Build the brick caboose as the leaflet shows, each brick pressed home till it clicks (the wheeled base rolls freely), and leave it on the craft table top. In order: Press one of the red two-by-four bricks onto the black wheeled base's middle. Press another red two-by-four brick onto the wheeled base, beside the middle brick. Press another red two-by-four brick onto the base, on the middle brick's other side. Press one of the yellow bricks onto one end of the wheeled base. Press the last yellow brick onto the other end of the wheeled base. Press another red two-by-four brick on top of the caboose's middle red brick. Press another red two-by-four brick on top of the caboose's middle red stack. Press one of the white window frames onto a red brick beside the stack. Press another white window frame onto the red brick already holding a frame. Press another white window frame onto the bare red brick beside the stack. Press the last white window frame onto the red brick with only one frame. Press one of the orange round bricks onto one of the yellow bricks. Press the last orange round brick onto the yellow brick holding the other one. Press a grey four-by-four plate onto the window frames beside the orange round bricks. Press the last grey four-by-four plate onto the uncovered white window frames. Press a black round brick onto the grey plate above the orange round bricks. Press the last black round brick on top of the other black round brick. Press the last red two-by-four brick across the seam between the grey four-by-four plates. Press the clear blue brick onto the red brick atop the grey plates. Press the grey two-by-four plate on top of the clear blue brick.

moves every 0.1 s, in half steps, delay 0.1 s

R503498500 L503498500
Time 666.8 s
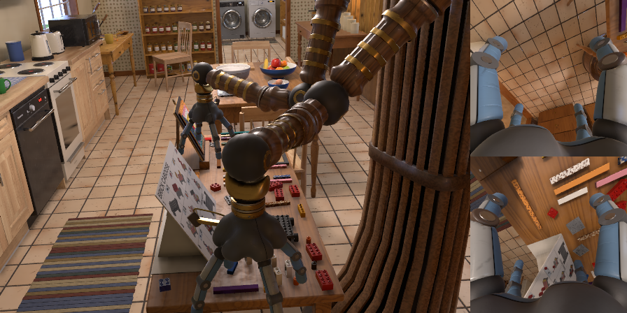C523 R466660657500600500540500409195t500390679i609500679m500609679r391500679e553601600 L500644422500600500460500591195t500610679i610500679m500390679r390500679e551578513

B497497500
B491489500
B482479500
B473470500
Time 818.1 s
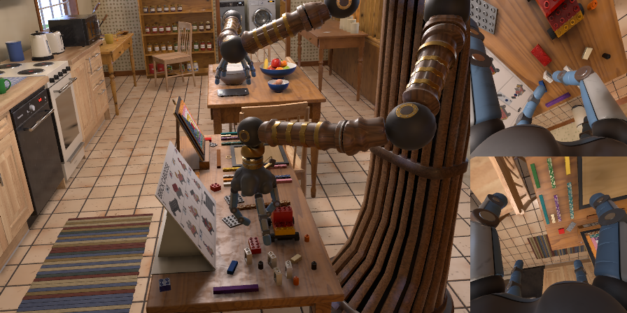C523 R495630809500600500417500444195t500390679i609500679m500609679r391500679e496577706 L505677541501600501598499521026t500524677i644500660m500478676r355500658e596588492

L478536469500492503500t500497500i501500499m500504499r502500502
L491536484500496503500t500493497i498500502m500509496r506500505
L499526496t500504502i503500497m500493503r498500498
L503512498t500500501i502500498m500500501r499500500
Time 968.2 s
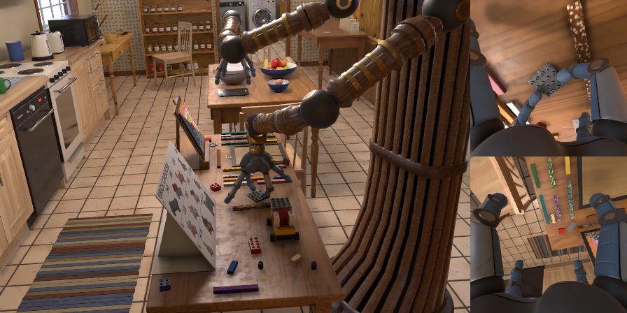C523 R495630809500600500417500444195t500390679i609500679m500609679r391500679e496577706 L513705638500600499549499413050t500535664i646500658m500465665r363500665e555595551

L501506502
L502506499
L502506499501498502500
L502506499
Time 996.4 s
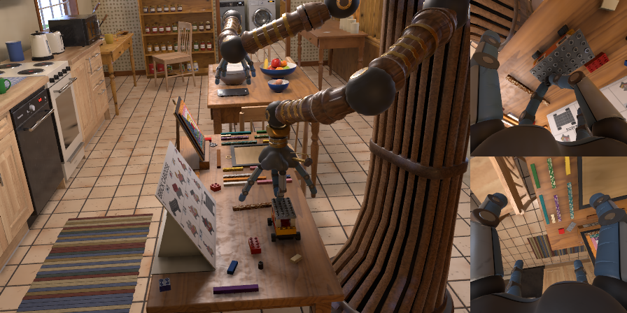C523 R495630809500600500417500444195t500390679i609500679m500609679r391500679e496577706 L528678584500600500514500401010t500514678i621500675m500485678r376500674e574569498

hold
L503500498
L503496498
L503496500
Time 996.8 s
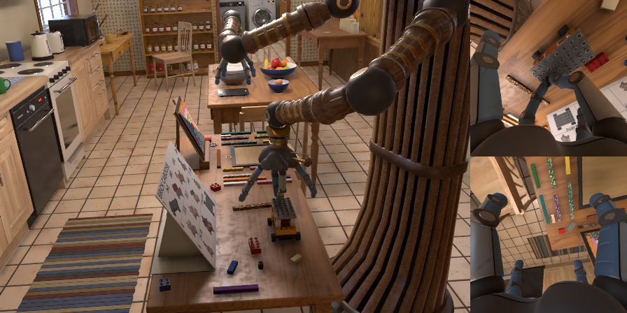C523 R495630809500600500417500444195t500390679i609500679m500609679r391500679e496577706 L528678584500600500514500401010t500514678i621500675m500485678r376500674e574569498

L503494500
L503496498
L504498495
L505500497
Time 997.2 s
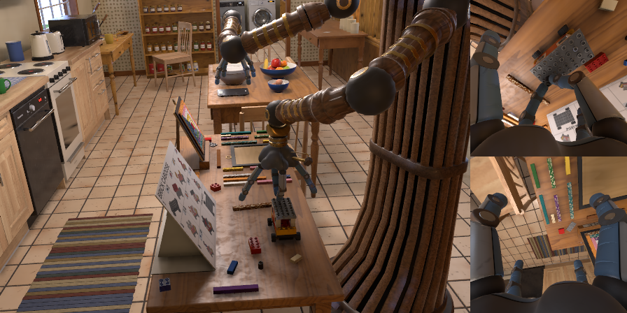C523 R495630809500600500417500444195t500390679i609500679m500609679r391500679e496577706 L528677584500600500514500401010t500514678i621500675m500485678r376500674e574568498

L503502498
L502504499
L503504500
L503504500
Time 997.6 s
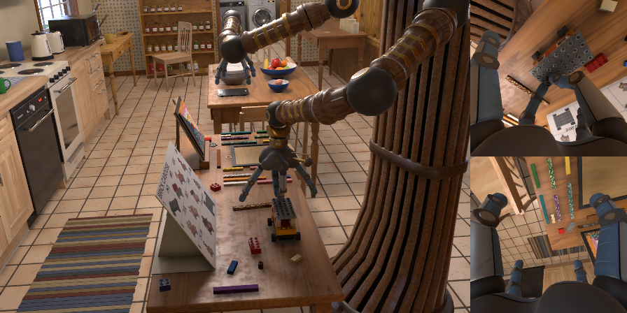C523 R495630809500600500417500444195t500390679i609500679m500609679r391500679e496577706 L528678583500600500514500401010t500514678i621500675m500485678r376500674e574569498

hold
hold
hold
L503506498499500498500
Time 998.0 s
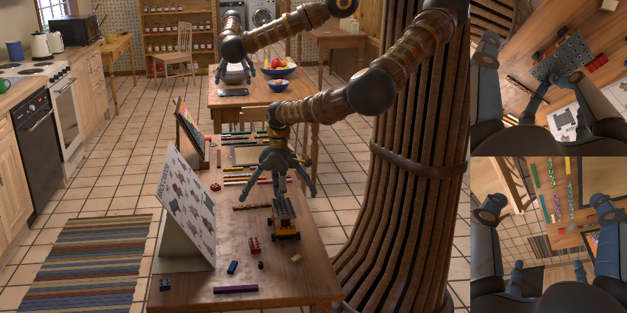C523 R495630809500600500417500444195t500390679i609500679m500609679r391500679e496577706 L528678584500600500514500401010t500514678i621500675m500485678r376500674e574569498

L503508498
L503508500
L503508500
L503506498
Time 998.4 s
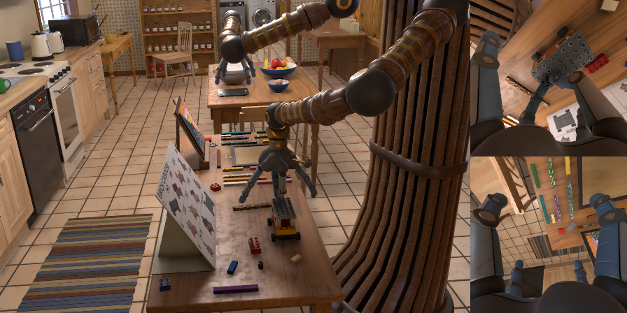C523 R495630809500600500417500444195t500390679i609500679m500609679r391500679e496577706 L528679584501600500514500401010t500514678i621500675m500485678r376500674e574569499

hold
L503504498
L503502498
L503500498
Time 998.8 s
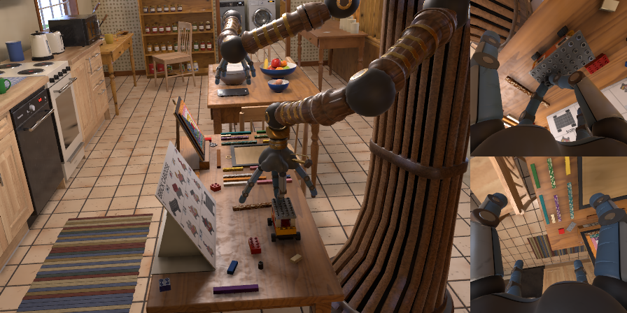C523 R495630809500600500417500444195t500390679i609500679m500609679r391500679e496577706 L528679583501600500514500401010t500515678i621500675m500485678r376500674e574569499

hold
L503500500
hold
hold
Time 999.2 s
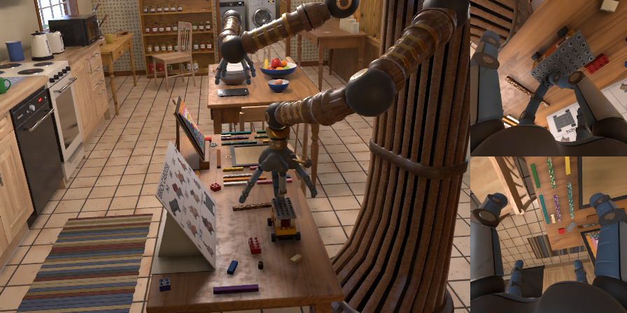C523 R495630809500600500417500444195t500390679i609500679m500609679r391500679e496577706 L528679584501600500514500401010t500515678i621500675m500485678r376500674e574569499

L503500498
Lt500493497m501511494r501500500
Lt500498499m500504498
Lt500501500m500499500r499500500
